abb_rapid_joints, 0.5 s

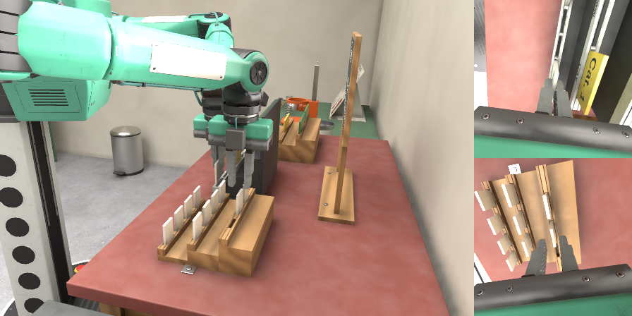R joints 112 74 -120 114 -88 79 -32, 495 -421 935, 0 1 -100, 94 -34 0, 20. L joints 94 -12 -106 84 -86 79 -16, 462 -189 882, 3 9 -100, 94 -34 -1, 4. Torso joints 613. Base. Camera 436 -1063 1223, 8 93 -35, 100 -8 2
T_ROB_R: MoveAbsJ [111.9,73.9,-119.8,113.8,-87.9,79.4,-31.8], vmax, fine, tool0;
T_ROB_R: g_MoveTo 19.9;
T_ROB_L: MoveAbsJ [93.5,-11.6,-105.8,83.7,-86.0,79.4,-15.6], vmax, fine, tool0;
T_ROB_L: g_MoveTo 3.9;
Set_torso [613.0];
Set_base [0.0,0.0,0.0];

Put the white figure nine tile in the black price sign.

T_ROB_R: MoveAbsJ [109.8,73.3,-120.4,113.7,-89.7,77.3,-31.0], vmax, fine, tool0;
T_ROB_L: MoveAbsJ [93.3,-11.8,-107.2,83.4,-85.9,77.6,-15.2], vmax, fine, tool0;
T_ROB_L: g_MoveTo 0.0;
Set_torso [614.2];
Set_base [0.1,0.0,0.0];
